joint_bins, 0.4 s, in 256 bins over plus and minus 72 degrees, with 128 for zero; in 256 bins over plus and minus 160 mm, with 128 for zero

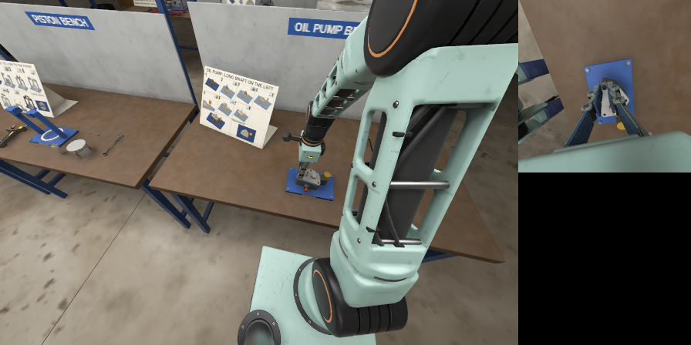R joints -18 23 -8 121 5 36 91, 428 76 93, 0 0 -100, 100 9 0, 14. Torso joints 395. Base. Camera -9 151 671, 56 13 -82, 22 -98 0

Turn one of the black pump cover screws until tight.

144 127 147 128 115 129 54 25 128 128 128 128
